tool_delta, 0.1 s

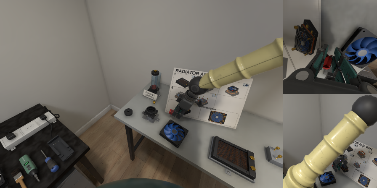R 221 527 449, -20 97 10, -49 -1 -87, 21. Base. Camera 587, 0 64 77, 100 0 0

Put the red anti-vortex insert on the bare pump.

R495501489505505496479 B500500500
